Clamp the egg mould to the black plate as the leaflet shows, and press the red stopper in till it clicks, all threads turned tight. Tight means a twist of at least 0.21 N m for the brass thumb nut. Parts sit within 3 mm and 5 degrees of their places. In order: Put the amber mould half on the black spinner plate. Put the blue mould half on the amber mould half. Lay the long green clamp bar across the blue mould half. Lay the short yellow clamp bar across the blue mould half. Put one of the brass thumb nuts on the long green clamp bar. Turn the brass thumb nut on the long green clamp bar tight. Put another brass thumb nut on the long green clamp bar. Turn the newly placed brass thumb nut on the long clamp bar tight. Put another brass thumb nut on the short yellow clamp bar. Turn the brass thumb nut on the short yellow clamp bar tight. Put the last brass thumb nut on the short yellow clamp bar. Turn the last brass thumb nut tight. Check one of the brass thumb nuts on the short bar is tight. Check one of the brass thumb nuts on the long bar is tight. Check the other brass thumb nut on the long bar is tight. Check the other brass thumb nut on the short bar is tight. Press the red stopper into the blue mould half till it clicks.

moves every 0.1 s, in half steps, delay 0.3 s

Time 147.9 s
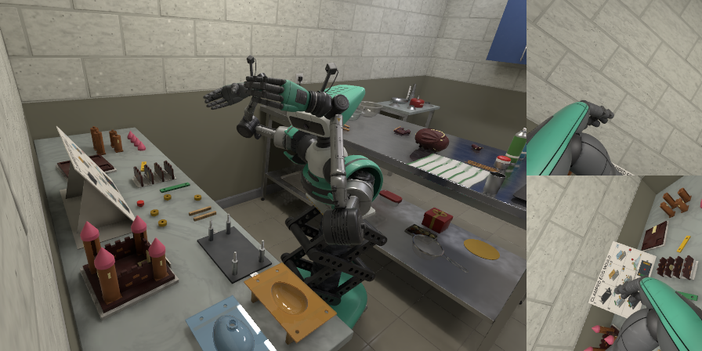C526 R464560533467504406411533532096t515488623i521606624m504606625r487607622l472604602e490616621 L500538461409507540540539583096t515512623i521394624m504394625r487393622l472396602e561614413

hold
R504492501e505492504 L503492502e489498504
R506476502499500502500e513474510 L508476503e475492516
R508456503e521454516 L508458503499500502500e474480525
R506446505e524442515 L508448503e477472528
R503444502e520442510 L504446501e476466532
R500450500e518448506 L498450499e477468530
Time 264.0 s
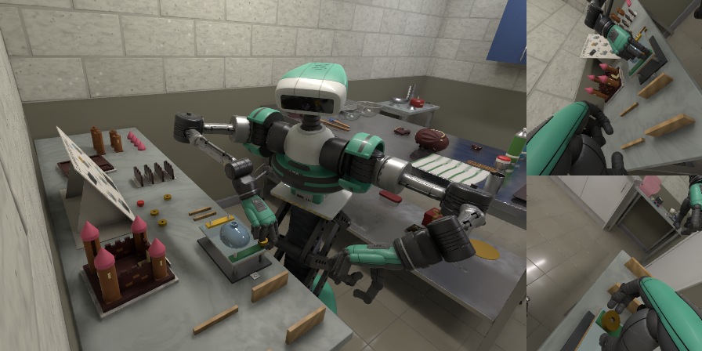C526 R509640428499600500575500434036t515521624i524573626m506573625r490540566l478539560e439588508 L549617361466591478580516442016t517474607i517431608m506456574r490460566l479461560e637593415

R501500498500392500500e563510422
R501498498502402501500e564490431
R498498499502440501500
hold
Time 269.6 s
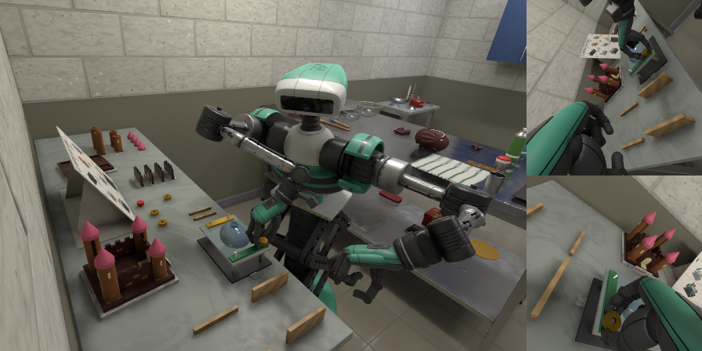C526 R511641427500600500408500461023t514528626i524565627m506568628r490540566l478539559e466572483 L549617361466591478580516442016t517474607i517431608m506456574r490460566l479461560e637594414

R502496501500508500500i496477490r500500497l501500497
R501496498500512500500t505540479i496475490m500476489r500500497
R501496498498518499500l500501498
R503496500498524499500t506540479r500500497l500500498
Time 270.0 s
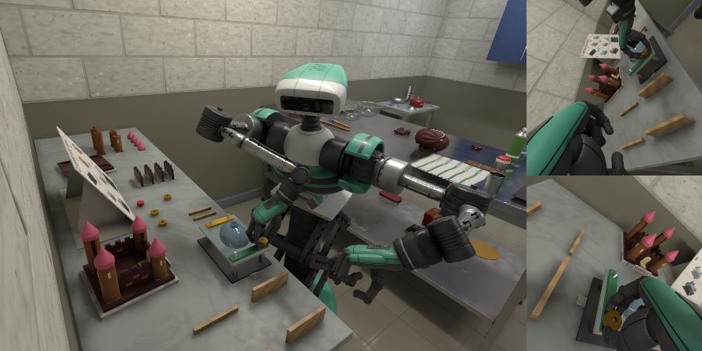C526 R511641427500600500407500463020t515532624i524565626m505568625r490540563l479539557e466572483 L549617361466591478580516442016t517474607i517431608m506456574r490460566l479461560e637594414

R502496497500530500500t508541478i494479491l500500498
R502496497500532500500e512528484
R501496498499534502500t511541478i493482492m497474487r499501498l500501498
R500496500500536500500
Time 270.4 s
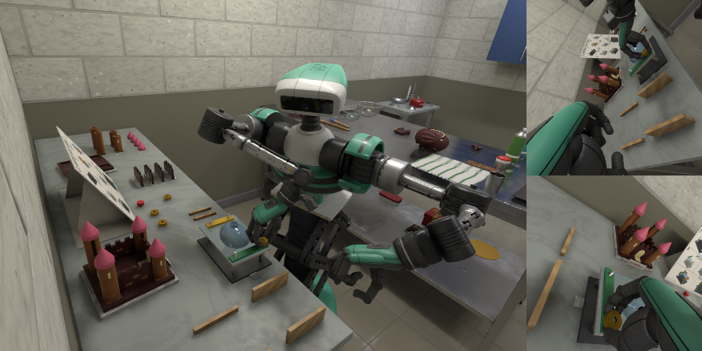C526 R511641427500600500403500475019t512531624i527561625m508569626r491540560l479540554e468574481 L549617361466591478580516442016t517474607i517431608m506456574r490460566l479461560e637594415

R500496500500536500500
R500496503500536500500t507539479i497478491m506478489r500501499l500501499
R502496501498534499500
R502496501500522500500t503538479i498476490m507478489r500501499l500501499
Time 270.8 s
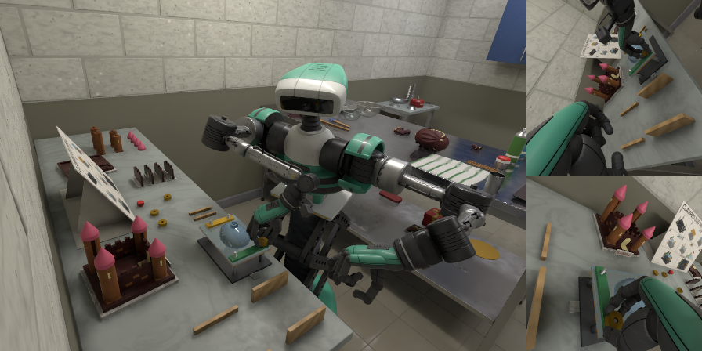C526 R511641426500600500400500500017t515533624i523563625m499566625r490541558l479540552e472578477 L549617360466591478580516443016t517474607i517431608m506456574r490460566l479461560e637593415

hold
hold
R501496498t503539479i492481492r500501499
Rt502531486i493486494m496481492
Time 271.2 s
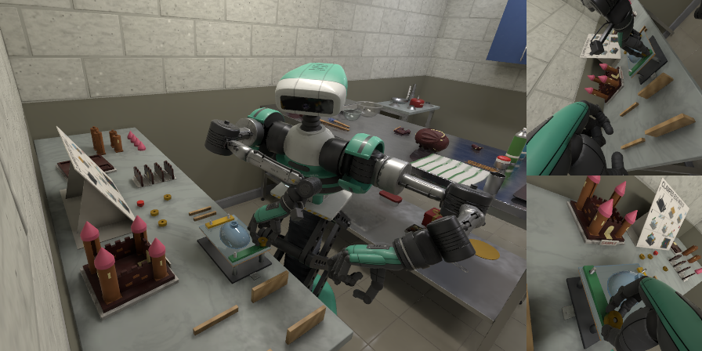C526 R510641427500600500403500523017t517533624i525563625m503567625r490542557l478541551e474581476 L549617361466591478580516442016t517474607i517431608m506456574r490460566l479461560e637593415

Rt502511497i498496499m498493498r500501500
Rt503500500i502500500m499500500r500499501
Rt503499500i502501500m501500500
Rt502498500i502501500m501501500
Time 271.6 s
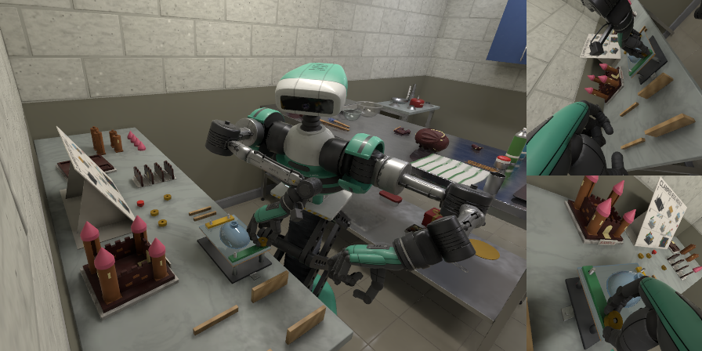C526 R510641426500600500403500523018t514532624i525560625m510569626r490543556l478542550e474581475 L549617360466591478580516443016t517474607i517431608m506456574r490460566l479461560e637593415

Ri501501499m501501499
Rt500493500i501507499m500504499r500500501l500499501
Rt500489500i499513500m499510499r500499504l500499503
Rt499490500i498511501m497508499l501498506
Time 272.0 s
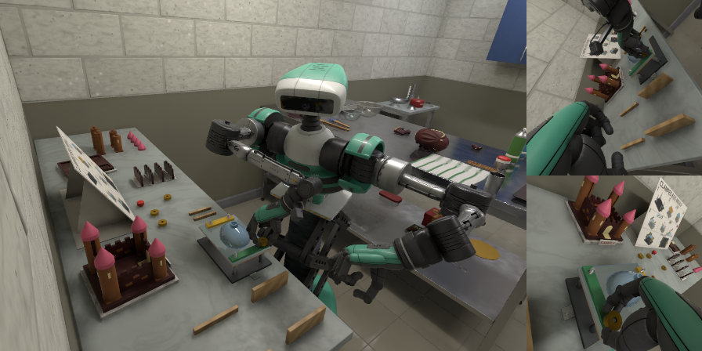C526 R511641427500600500403500523022t516530624i529562625m509572626r490542557l478542551e474581476 L549617361466591478580516442016t517474607i517431608m506456574r490460566l479461560e637593415

Rt499495500i497506501m497503500r500499507
Ri496502500m498497500l500500502
Ri497501500m499495500r500500504l500500502
hold
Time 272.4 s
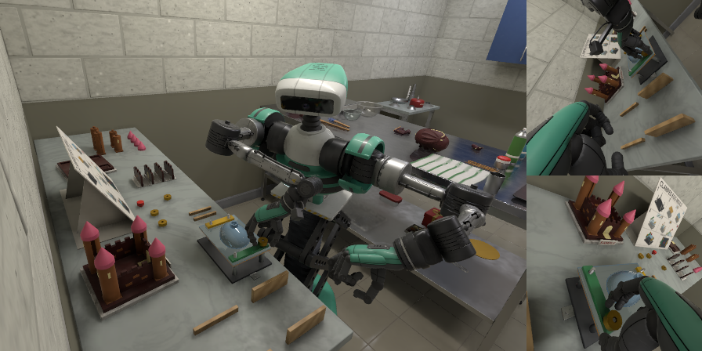C526 R511640427500600500403500523041t516520624i528573625m509580625r490541560l478540554e474581476 L549617361466591478580516442016t517474607i517431608m506456574r490460566l479461560e637593415

Rm500498500r500500501
Rl500500502
Rt500502500i499498500m500498500r500500501
R499498502498498499500i499499500m500499500
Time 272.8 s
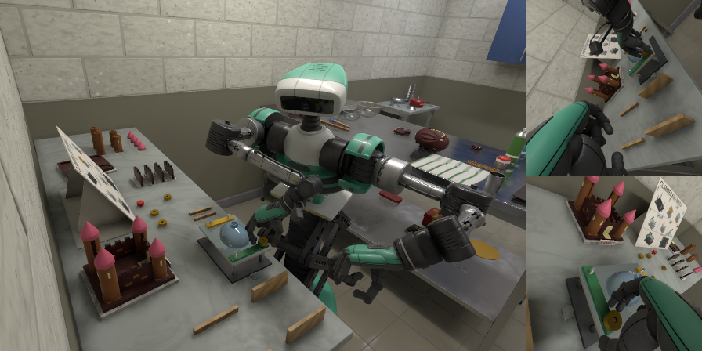C526 R511640427500600500403500523042t515519624i524575625m506576625r490540565l478539558e474581476 L549617361466591478580516442016t517474607i517431608m506456574r490460566l479461560e637593415

R499498502498494499500t500508499i499496500m500497499r500500498l501500499
R500500503500490500500t500500501i500500501m500500501r499500500l501500500
R499500504500484500500t500505500i500497500m500497500r500500499
R500500503500464500500t500498501i501500500m500499501r500500501l500500501e483484512
R500500503500444500500t500499500m500499500
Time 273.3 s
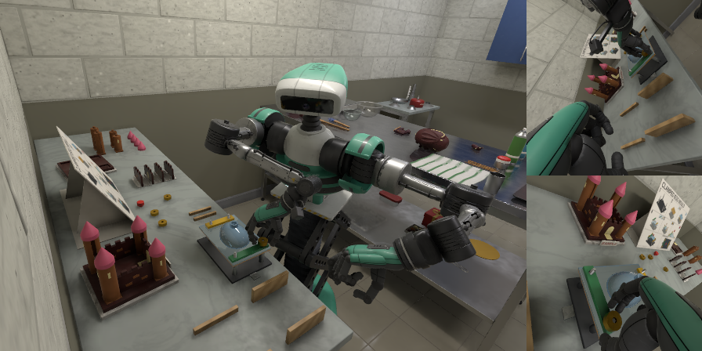C526 R510640427500600500402500520035t515523624i523572625m506573625r490540565l479539559e474580476 L549617361466591478580516442016t517474607i517431608m506456574r490460566l479461560e637593415

R500500503500436500500i500501500e474464525
R500500503500438500500e477456528
R500498503500462500500
R502498501500486500500
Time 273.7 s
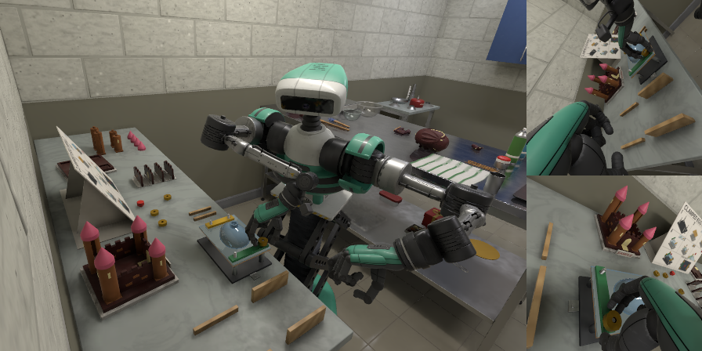C526 R511641427500600499401500489035t515522624i524572625m506572625r490540566l479539559e470578478 L549617361466591478580517442016t517474607i517431608m506456574r490460566l479461560e637593415

hold
R500500500
R499500502500502500500t500503500i500497500m500497500
R499498502t500509500i500492500m500491500
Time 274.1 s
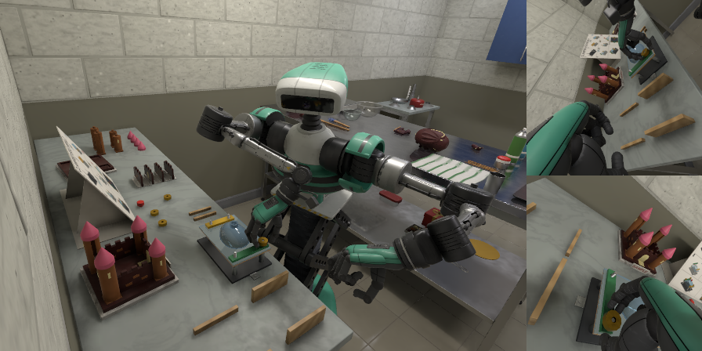C526 R511640427500600499406500465036t515522624i524572625m506572625r490540566l479539559e467572482 L549617361466591478580516442016t517474607i517431608m506456574r490460566l479461560e637593415

R500498500500502500500t500512500i500488500m500488500
R502498501500504500500t500506500i500493500m500499499
Rt501509497i499497499m499495497r500500499l500500499
R504500501t503526489i498490495m499487493r500500497l500500497
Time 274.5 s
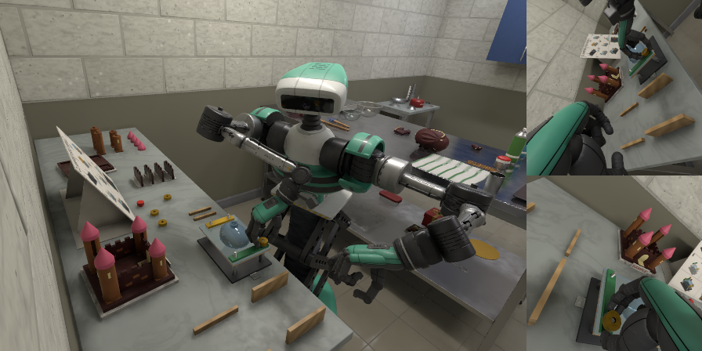C526 R511640427500600499406500466026t515527624i524567626m507569626r490540566l479539559e467572482 L549617361466591478580516442016t517474607i517431608m506456574r490460566l479461560e637593415

R503498500500502500500t504534483i497484493m499481491
R502498501500506500500t503526489i498487495m500484493r500500497l501501497
R500496500500508500500t504529487i498485494m499482492r500500497l501501498
R500496500500512500500t504533485i498483494m499480491l501501498
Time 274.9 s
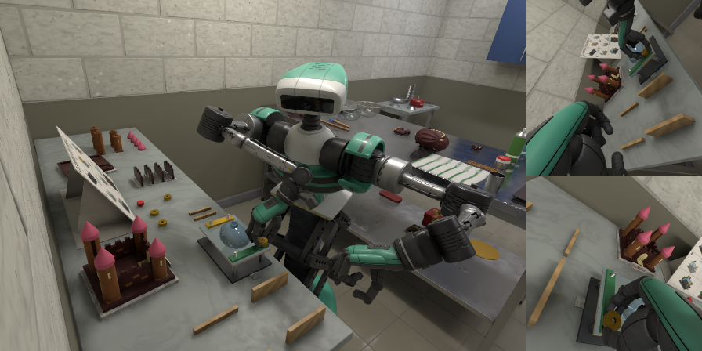C526 R511640427500600499405500468021t515531624i523566625m506568625r490540564l478539557e467572482 L549617360466591478580516442016t517474607i517431608m506456574r490460566l479461560e637593415

R502496501500516500500t505537481i498481493m499478490r500500497l500500498
R500496500500524500500l500500498
R500496500500530500500i497482493r500501497l500500498e508528486
R500496500500534500500i496484494l500501498
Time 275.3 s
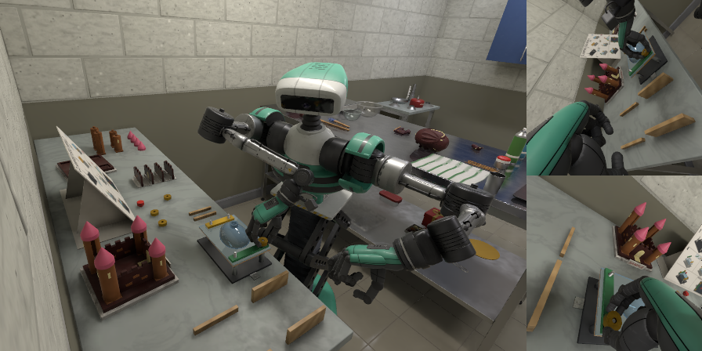C526 R511640427500600500403500475020t515531623i524565624m505568625r490540561l479540555e468573481 L549617360466591478580516443016t517474607i517431608m506456574r490460566l479461560e637593415

R498496499500536500500
R498496499499536502500r500501498l500501499
R498496499497534500500
R497496500498536499500
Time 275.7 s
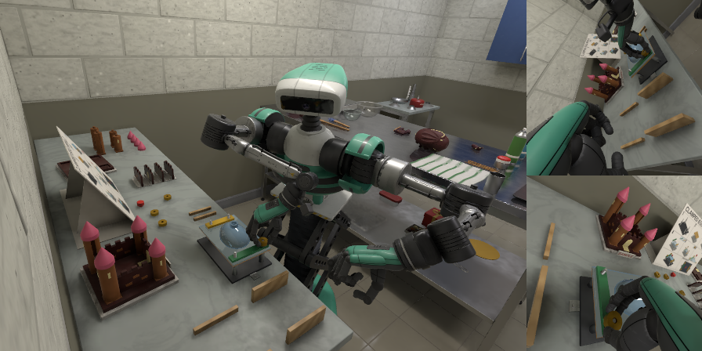C526 R511641427500600500400500497019t514531623i524563624m506568625r490541558l478541552e470577478 L549617360466591478580516443016t517474607i517431608m506456574r490460566l479461560e637593415

R497496500500536500500t509536481m499477489r499501499l500500499e515500494
R499496502500522500500
hold
hold
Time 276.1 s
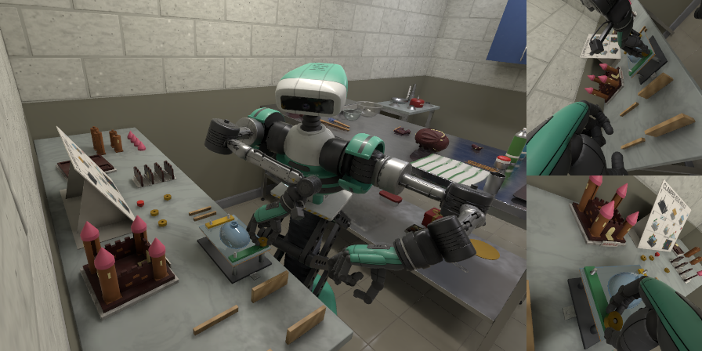C526 R510641426500600499403500523019t512531623i523563624m506569625r490542556l478542551e474580476 L549617360466591478580516443016t517474607i517431608m506456574r490460566l479461560e637593415

Rt507529488i498488496m501482493
Rt502510497i499496499m501494498
Rt500499500i500501500m500501500
Rt500499500i500501500m499501500
Rt500499500i500501500m499502500
Rt500499500i500502500m499502500
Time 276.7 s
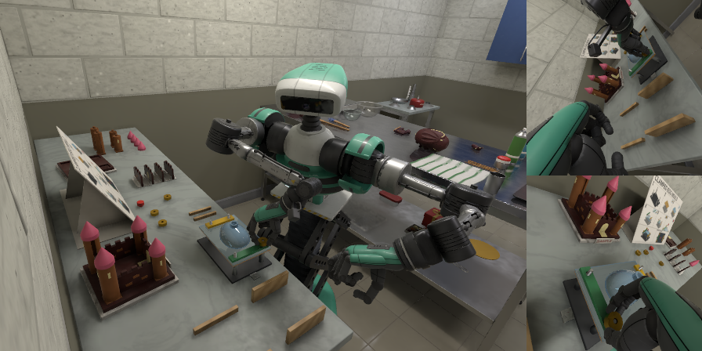C526 R510641426500600499404500529020t512531623i523563624m505569625r490542556l478542551e475579476 L549617360466591478580516442016t517474607i517431608m506456574r490460566l479461560e637593415

Rt501494500i500506500m500505500r500499502l500499501
Rt502489500i500511500m501507500r501497503l501497503
Rt502491501i500509501m502504500r500499506l500499504
Rt502495501i500503501m501500500r500499504l501499503
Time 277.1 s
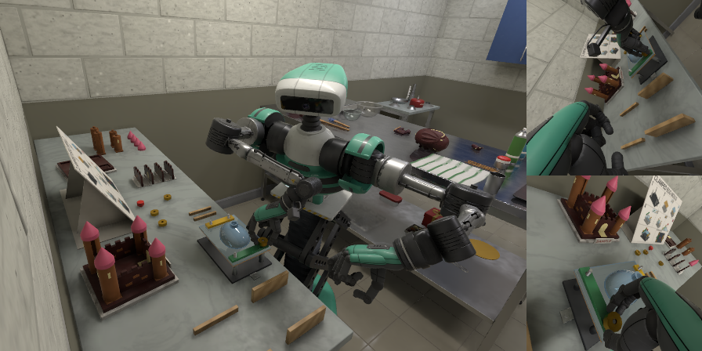C526 R510640426500600499404500529026t512528623i523566625m504571626r490542556l478542551e475579476 L549617361466591478580516442016t517474607i517431608m506456574r490460566l479461560e637593415

Rl501500505
Ri500499500m500498500r500501504
Rr500501504l500500504
Rl500500502
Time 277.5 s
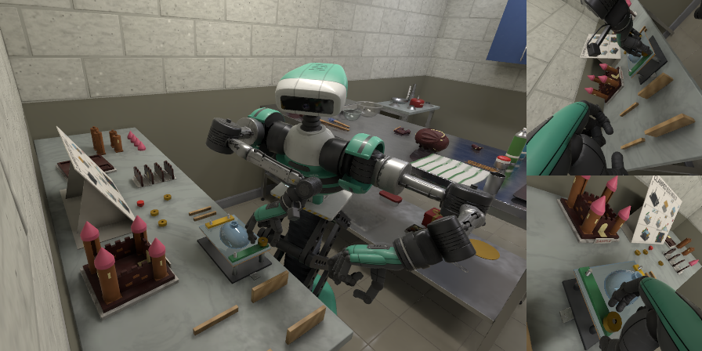C526 R510640426500600499404500529043t514518624i523576626m506577626r490540561l478540554e475579476 L549617361466591478580516442016t517474607i517431608m506456574r490460566l479461560e637593415

Rr500500502
Rt501503500i500497500m501498500r500499501
R500500500500498500500t501505499m501497499
R500500503500494500500t500502500m500498500
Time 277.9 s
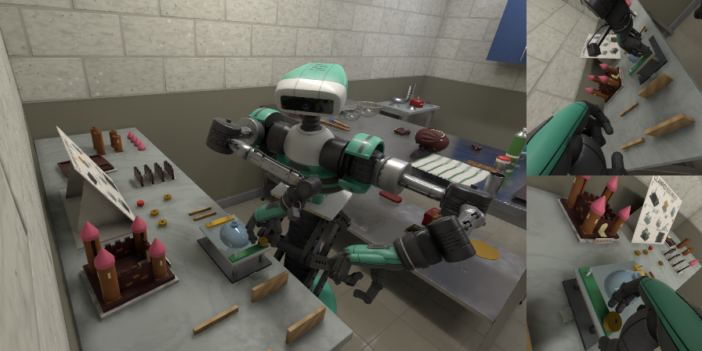C526 R510640426500600499404500529042t514518624i523575626m506575626r490541565l479539559e475579476 L549617361466591478580516442016t517474607i517431608m506456574r490460566l479461560e637593415

R500500503500490500500t500505499i500497499m500497499
R500500503502484501500t500500501i501500500m499500500
R502500504502462501500i500501500m500501500
R502500504501438498500t500498500m500501500
R502500504501426498500e466464529
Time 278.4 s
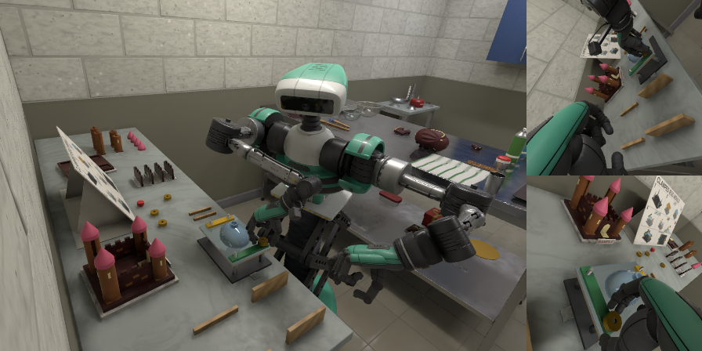C526 R510640427500600499403500525035t515522624i523572625m506572625r490540566l479539559e474579476 L549617361466591478580516442016t517474607i517431608m506456574r490460566l479461560e637593415

R502500504500430500500e473452532
R500498503500458500500
R500498500500486500500
R501498498
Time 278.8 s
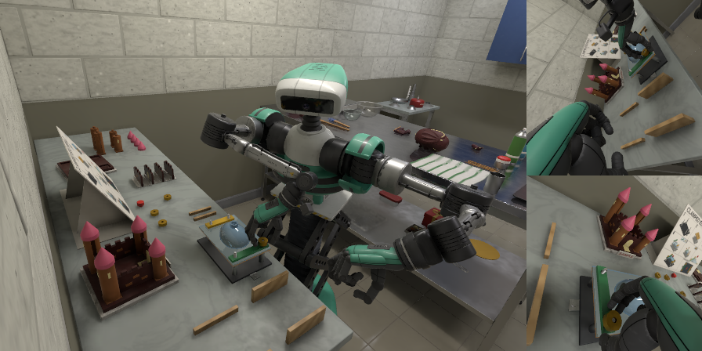C526 R511641427500600500401500485036t515521624i523573625m506572625r490540566l479539559e469575480 L549617360466591478580516442016t517474607i517431608m506456574r490460566l479461560e637593415

hold
Rt500502500i500497500m500498500
Rt500508500i500492500m500492500
R500498500500502500500t500511500i500488500m500489500
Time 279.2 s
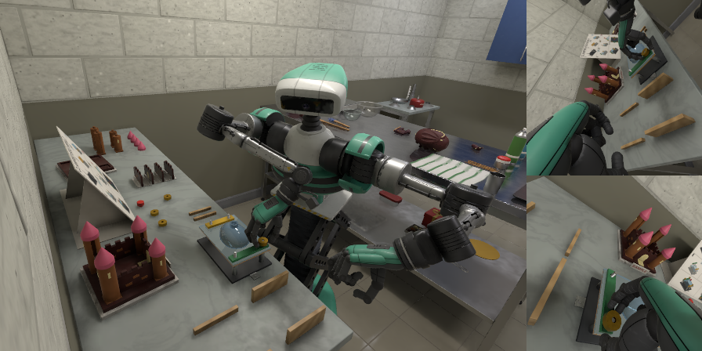C526 R511640427500600500406500466036t515521624i523573625m506572625r490540566l479539559e467571482 L549617361466591478580516442016t517474607i517431608m506456574r490460566l479461560e637593415

Rt500511500i500489500m500501500
R502498501500502500500t500501499i500498499m500498498
Rt502517493i498492496m500490495r500500498l500500499
R502500501500504500500t504532486i497484493m499481493r500500497l501500497
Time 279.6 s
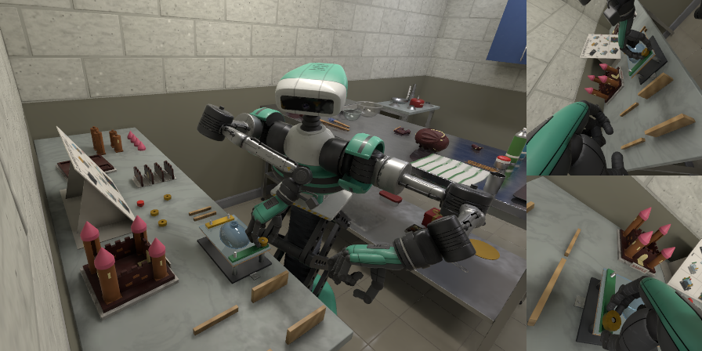C526 R511640427500600500406500467025t515527624i524566626m506568626r490540566l479539559e467571482 L549617361466591478580516442016t517474607i517431608m506456574r490460566l479461560e637593415

R502498501500506500500t504529488m499483494r500500497
R502498501500506500500t503527489i498485495m499484494r500500497l501501497
R500498503500512500500t504530487i498484494m499482493r500500497
R499498502500518500500t505533484i497482493m499480491r500500497l500500498
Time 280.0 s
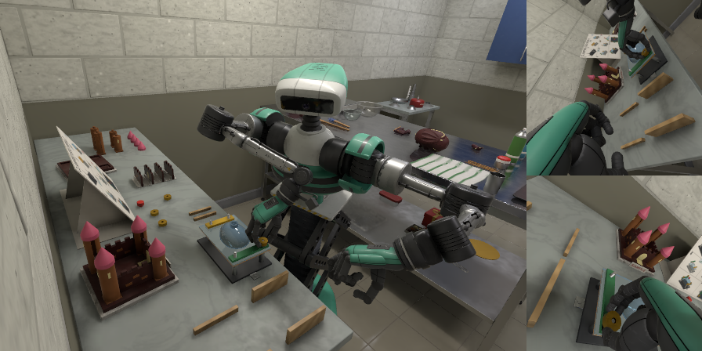C526 R511640427500600500405500469021t515530623i524565625m506568625r490540564l479539558e468571482 L549617360466591478580516442016t517474607i517431608m506456574r490460566l479461560e637593415

R500498500500522500500t506537481i496480492m499478490r500500497l500500498
R500498500500526500500l500500498e507524488
R500498500500528500500r500501497l500501498
R498496499500530500500l500501498
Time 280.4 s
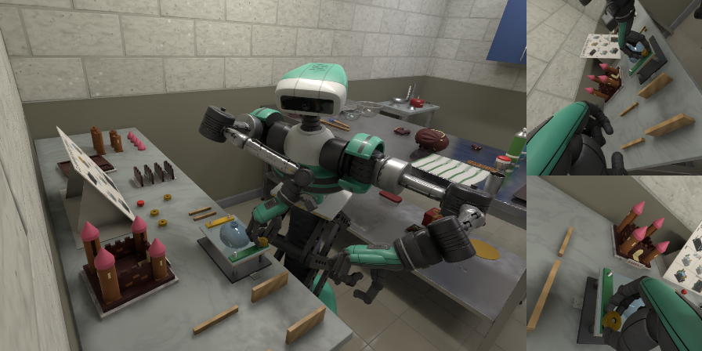C526 R511640427500600500403500477020t514531623i525564625m505568625r490540561l479540555e469572481 L549617360466591478580516443016t517474607i517431608m506456574r490460566l479461560e637593415

R498496499500530500500
R499496502500526500500
R499496502498516499500t513537481m502478490r500501499l500501499
hold
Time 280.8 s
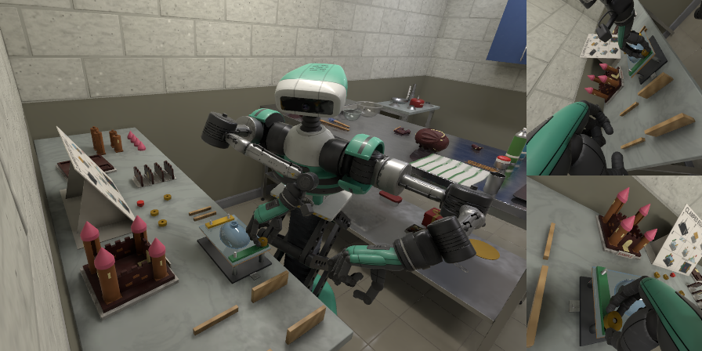C526 R511640427500600500400500496019t510531623i523563625m503568625r490541557l479541552e472576478 L549617360466591478580516443016t517474607i517431608m506456574r490460566l479461560e637594414

hold
R500498500500502500500t514538481r499502499
hold
hold
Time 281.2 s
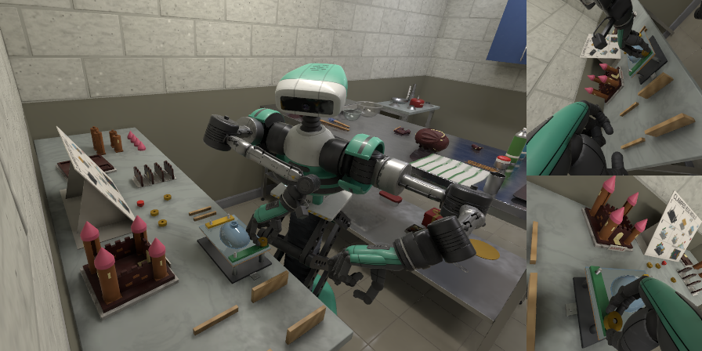C526 R510640426500600500400500508019t509531623i523563624m506568625r490541556l478542551e473577477 L549617360466591478580516442016t517474607i517431608m506456574r490460566l479461560e637594414

Rt515538480
hold
Rt508521493i499491497m499488496
Rt499500500i500499500m500499500
R500496500t500499500i500501500m500501500
Rt500499500i499502500m501501500
Rt501499500i499502500m500502500
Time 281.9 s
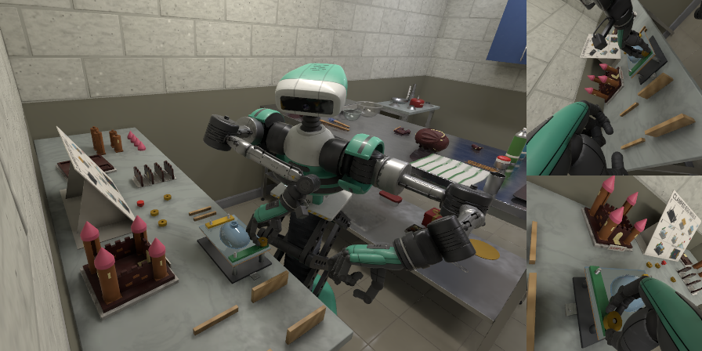C526 R510640427500600500400500508020t509530623i524563625m506568625r490543556l478542551e473577477 L549617361466591478580516442016t517474607i517431608m506456574r490460566l479461560e637594414

Rt501498500i500503500m500502500
Rt503490500i500510500m500508499r500498504l500499503
Rt505490500i500511500r500499504
Rt504493501i500506500m500504500r500498507l501498506
Rt503498501m500499501r500500504l500499503
